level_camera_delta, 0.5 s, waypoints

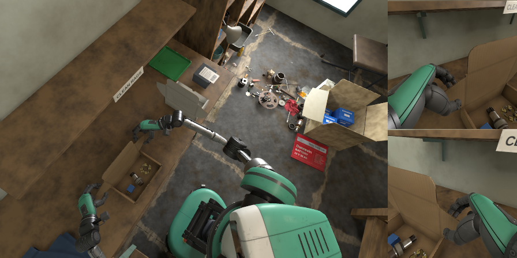R -134 983 324, -37 79 -49, -91 -19 37, 32, tips 15 23 124, 24 70 126, 7 70 125, -10 40 66, -21 39 59. L -280 984 87, 26 80 55, 74 20 -64, 32, tips 15 -23 124, 23 -70 126, 6 -70 125, -10 -40 66, -21 -39 59. Base. Camera 1965, 12 92 37, 99 -13 0

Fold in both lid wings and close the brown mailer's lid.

R500500500500500500483t500509501i500490500m500490500r500500500l500500500 L500500500500500500485t500493500i500510500m500509500r500500499l500500500 B500500500
